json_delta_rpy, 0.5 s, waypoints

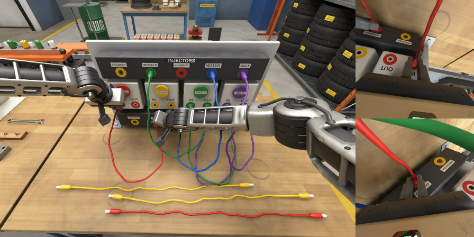R 567 83 56, 53 48 -71, 0 83 56, 13. L 566 229 158, 52 0 -85, 0 100 0, 13. Base. Head 0 46. Camera 112 0 556, 70 0 -71, 0 -100 0

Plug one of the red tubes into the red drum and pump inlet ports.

{"right": {"position": {"x": 28.2, "y": -0.5, "z": 2.1}, "rotation": {"roll": 0.2, "pitch": -1.2, "yaw": -3.1}, "grip": 0.00}, "left": {"position": {"x": 29.9, "y": 1.3, "z": 2.1}, "rotation": {"roll": -0.4, "pitch": -1.5, "yaw": -2.4}, "grip": 0.00}}
